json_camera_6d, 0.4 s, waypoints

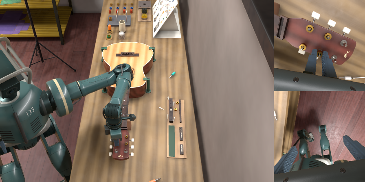R -546 239 1212, 2 72 69, -88 35 -33, 110. L -94 234 1526, 2 72 69, 17 68 -72, 13. Base. Camera 2132, -2 -72 -69
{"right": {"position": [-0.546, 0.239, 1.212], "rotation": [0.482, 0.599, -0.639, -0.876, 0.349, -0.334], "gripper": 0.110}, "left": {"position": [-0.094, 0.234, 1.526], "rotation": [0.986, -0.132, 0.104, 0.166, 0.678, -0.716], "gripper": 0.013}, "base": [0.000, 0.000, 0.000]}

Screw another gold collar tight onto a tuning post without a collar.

{"right": {"position": [-0.546, 0.239, 1.212], "rotation": [0.482, 0.599, -0.639, -0.876, 0.348, -0.334], "gripper": 0.110}, "left": {"position": [-0.094, 0.237, 1.528], "rotation": [0.780, 0.417, -0.467, -0.625, 0.554, -0.550], "gripper": 0.008}, "base": [0.000, 0.000, -0.001]}
